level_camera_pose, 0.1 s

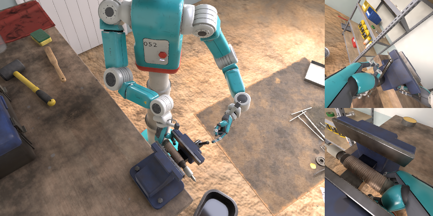R 41 747 349, 61 77 -20, -71 41 -57, 23, tips 11 16 82, 15 50 83, 3 48 83, -8 48 80, -18 50 72. L 178 705 393, -98 -1 -20, -18 -45 87, 0, tips 21 -52 62, 19 -73 80, 4 -26 42, -6 -25 39, -14 -25 36. Camera 805, 1 82 57, 100 -1 0
R510687337561577480429541443023t500500500i500500500m500500500r500500500l500500500 L544676348402499480482455587000t500500500i500500500m500500500r500500500l500500500

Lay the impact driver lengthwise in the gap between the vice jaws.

R510687338561577480429541443025t499497500i500498500l500499500 L544676348402499480482455588000
